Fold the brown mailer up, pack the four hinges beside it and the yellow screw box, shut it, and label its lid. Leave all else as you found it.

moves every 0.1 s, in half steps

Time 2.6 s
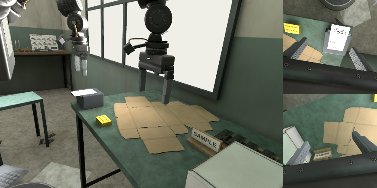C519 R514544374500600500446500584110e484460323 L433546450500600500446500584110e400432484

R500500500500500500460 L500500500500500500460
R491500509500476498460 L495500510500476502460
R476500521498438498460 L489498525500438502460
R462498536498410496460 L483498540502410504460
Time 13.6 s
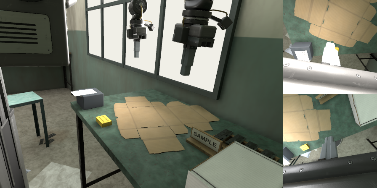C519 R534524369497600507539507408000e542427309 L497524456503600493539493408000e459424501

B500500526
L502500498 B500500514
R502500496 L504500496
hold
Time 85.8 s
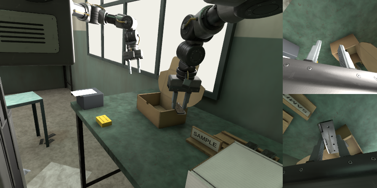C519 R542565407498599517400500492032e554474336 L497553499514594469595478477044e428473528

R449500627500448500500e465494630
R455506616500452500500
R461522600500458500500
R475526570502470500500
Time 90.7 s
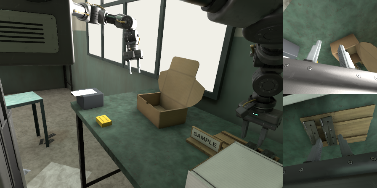C519 R601578372514598511440500580040e555485323 L497553498514594469595478477044e428474528

R500504502
R502524504e500508516
R506544506
R504546506
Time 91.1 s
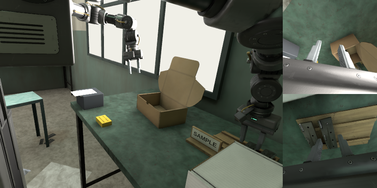C519 R602584373514598511439500580040e555487326 L497553498514594469595478477044e428474528

R502536502
R500518500
R500506498
R500500500500500500500
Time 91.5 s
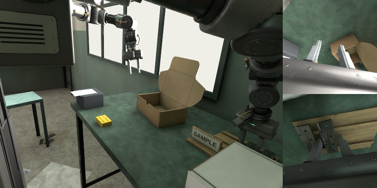C519 R602588374514598511439500580040e554490328 L497553498514594469595478477044e428474528

hold
hold
R500500500500500500460
hold
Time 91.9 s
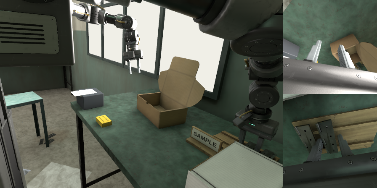C519 R602588374514598511439500580034e554490328 L497553498514594469595478477044e428474528

hold
hold
R500482500
R500450500
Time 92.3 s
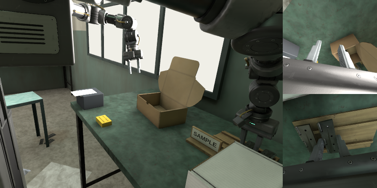C519 R602586374514598511439500580033e554490328 L497553498514594469595478477044e428474528

R498414500
R492390500
R466400504500490500500
R426436511500472502500e506448456
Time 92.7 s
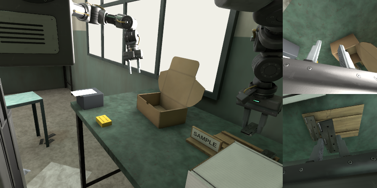C519 R598567374514598511436500577032e556478321 L497553498514594469595478477044e428474528

R392472515498456502500
R372490517500448502500
R364500521500446500500
R364502523500448500500
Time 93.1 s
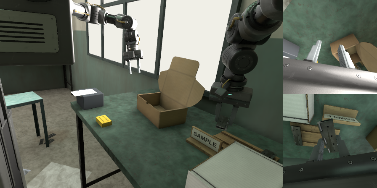C519 R573564378510598515413501550032e556474312 L497553498514594469595478477044e428474528

R370502533500448502500e502496514
R384500549500448502500
R403500573500448502500
R421500595500448502500
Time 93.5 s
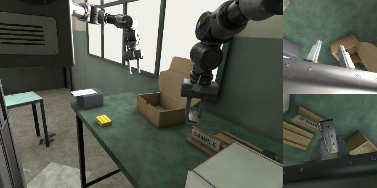C519 R551564389503598517401500516032e556474319 L497553498514594469595478477044e428474528

R437502611500450502500
R445500623500450500500e485496626
R449500627500450500500e475496632
R449498627500450500500e465496630
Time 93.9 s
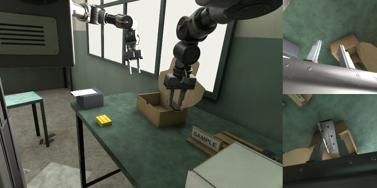C519 R540565414496599516402499480032e553474343 L497553498514594469595478477044e428474528

R455506616500456500500e457504616
R461524598502462498500e457514602 Le498506500
R475528568502474498500
R488518530
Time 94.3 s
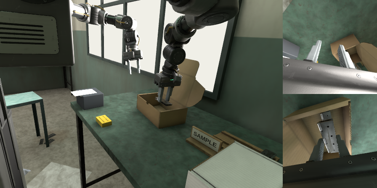C519 R532569432493599515409500458032e544476364 L497553499514594469595478477044e428475528

hold
hold
R502498496500500500500
hold
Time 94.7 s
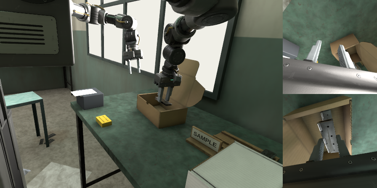C519 R533569432493599516409500458032e544476365 L497553498514594469595478477044e428474528

hold
R500530500
R500560498
R500576498
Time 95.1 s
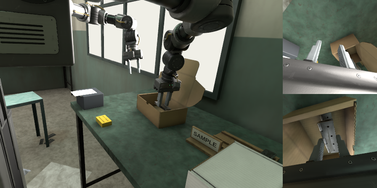C519 R532577432493599515410500457032e543480366 L497553498514594469595478477044e428474528

R502570500
R500558500
R498538500
R498518500
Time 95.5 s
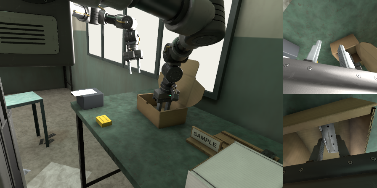C519 R533587432493599515410500457032e541489367 L497553499514594469595478477044e428474528

hold
hold
hold
R500502498500500502510
R500502498500500502509
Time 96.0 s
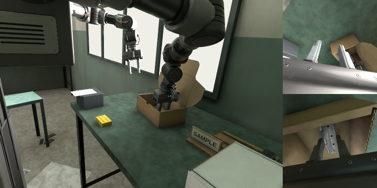C519 R533587432493598516409500457032e541489367 L497553498514594469595478477044e428474528

hold
hold
R500492500
R500446500e510456496
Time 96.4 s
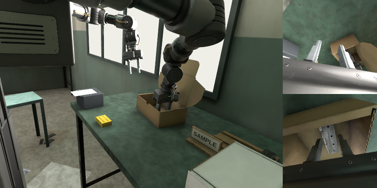C519 R532587432492598516409500457041e541489367 L497553498514594469595478477044e428474528

R502398498
R508384482500506500500
R514408460500514500500
R529446424500530500500
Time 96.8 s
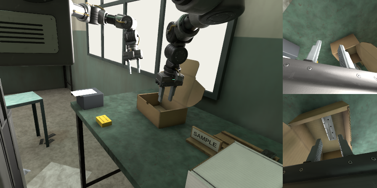C519 R535566427494598516407500464041e546476361 L497553499514594469595478477044e428474528

R543478394500542500500e543484392
R549498376500550502500e541496380
R549500372500550502500
R549500374498550500500
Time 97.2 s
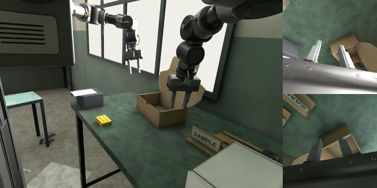C519 R545565402499598518400500497041e554474337 L497553498514594469595478477044e428474528

R553500377498550500500
R563500393500550500500
R579502405500550500500e499498404
R597502423500548500500e497492434
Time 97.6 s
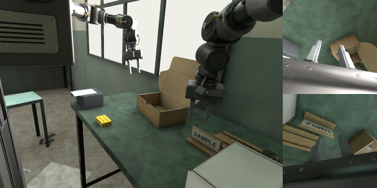C519 R559565381506598517405500532041e556474314 L497553498514594469595478477044e428474528

R613500439498548500500
R622498453500548500500
R630498457500550500500
R630500459500548500500
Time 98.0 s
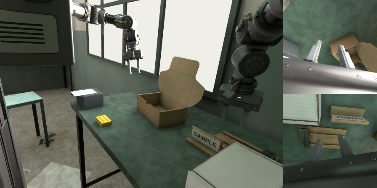C519 R584565371510599514422499563041e555474308 L497553498514594469595478477044e428474528

R630502459500548500500
R616512463500544498500
R602526467498540498500
R564560481498526498500
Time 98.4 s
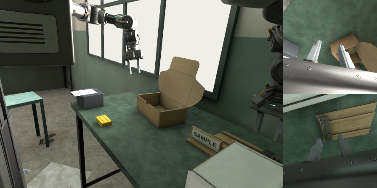C519 R606568363514599510444500583041e556477315 L497553498514594469595478477044e428474528

R530582494e496550542
R506566500
R502526502
hold
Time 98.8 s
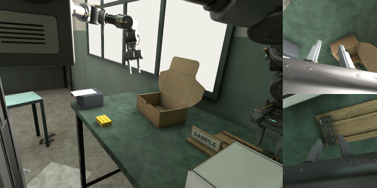C519 R609579363514599509446500584041e555484321 L497553498514594469595478477044e428474528

hold
R498500500
R500512500
R504532498
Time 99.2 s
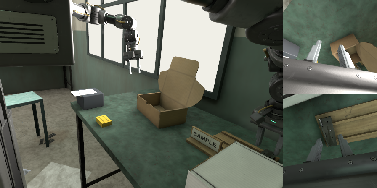C519 R609580363515598509445500584041e555485321 L497553498514594469595478477044e428474528

R506542500
R504538500
R500528500
hold
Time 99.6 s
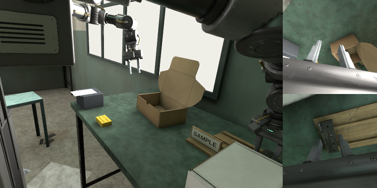C519 R609587363515599509445500584041e554490325 L497553498514594469595478477044e428474528

hold
R500498500
hold
R500500500500500500460
hold
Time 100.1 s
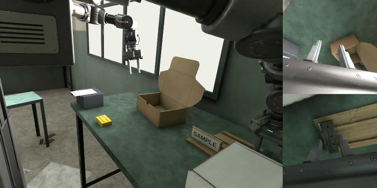C519 R609587363515598509445500584041e554491325 L497553498514594469595478477044e428474528

hold
hold
R500494500
R500470500
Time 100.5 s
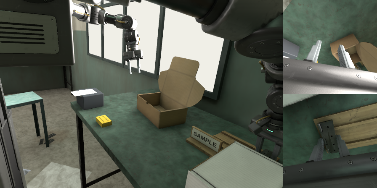C519 R609587363515599509445500584033e554491325 L497553498514594469595478477044e428474528

R500438500
R496406502
R484392504500496500500e508424462
R452416514500482502500
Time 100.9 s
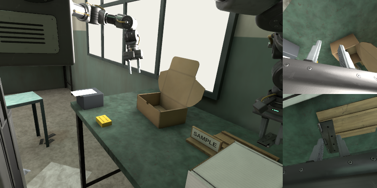C519 R607568363515598510444500583033e556480318 L497553498514594469595478477044e428474528

R418452525500466502500
R392482535500456502500
R378494539500452500500
R372500541500452500500
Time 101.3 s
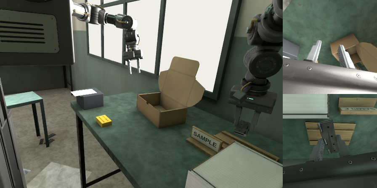C519 R586565370511598513422501562033e556474309 L497553498514594469595478477044e428474528

R370500541500450502500e498494490
R372500543500450502500e500492506
R378500547500450502500e502496524
R389500561500452502500e504500550
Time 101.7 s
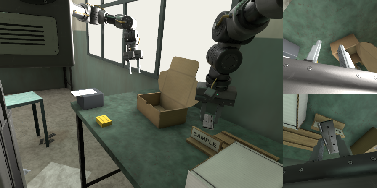C519 R561564379506598516405500532032e556473310 L497553498514594469595478477044e428474528

R405500577500452502500e503502570
R423502595500452500500e501502596
R437500609500452500500e495502610
R445500619500454500500e487502620
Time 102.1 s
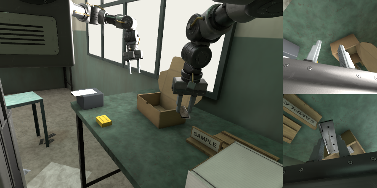C519 R545565399500599517400500499032e556474328 L497553498514594469595478477044e428475528

R451496622502456500500e479498618
R451498622502454500500e471496622
R453504618500454500500
R461514602500460500500
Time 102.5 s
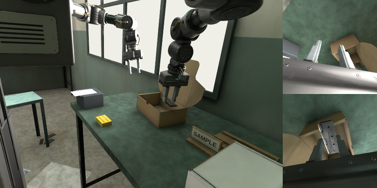C519 R537565420495599516404500471032e550473353 L497553498514594469595478477044e428474528

R467526584502468500500
R480524548502482500500
hold
hold
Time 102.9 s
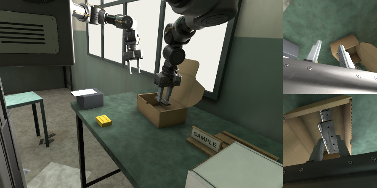C519 R532569432492598516410500457032e544476365 L497553499514594469595478477044e428474528

hold
hold
R500526500
R502552500
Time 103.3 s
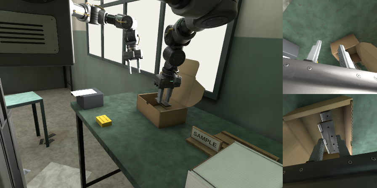C519 R532572431492598516410500457032e544478365 L497553498514594469595478477044e428474528

R502568498
R504564498
R502550498
R500534500e492516510
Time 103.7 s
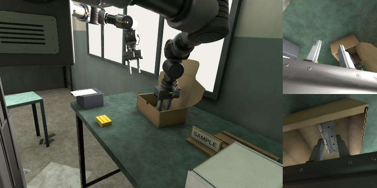C519 R533584431492598516410500457032e542487366 L497553498514594469595478477044e428474528

R498516500e496504506
R500504500
R500500498
hold
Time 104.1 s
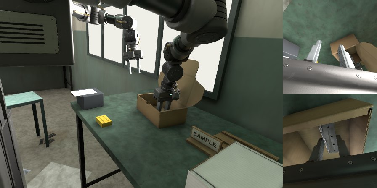C519 R533585431492598516410500457032e542487366 L497553498514594469595478477044e428474528

hold
R500500500500500500511 L500500500500500500518
hold
hold
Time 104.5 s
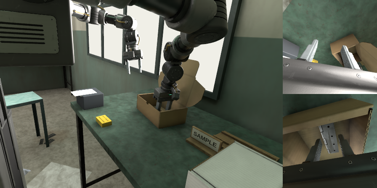C519 R533585431492598516410500457043e542487366 L497553499514594469595478477062e428474528

hold
R500476498 L490508474502520498500
R500434498 L473526430508554498500
R502404496 L461538394510580498500
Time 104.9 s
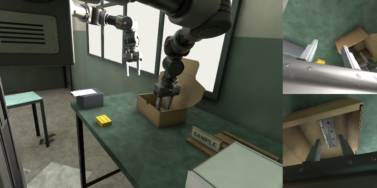C519 R533577432492598516410500457043e543484365 L494556490507595469586479455062e430475527

R504400486500498500500 L457542382512588498500
R514420464502490498500 L457538384512590498500
R523442440508476496500 L459532382512592498500e596504457
R531464418512466496500 L463522382512594498500e609484443
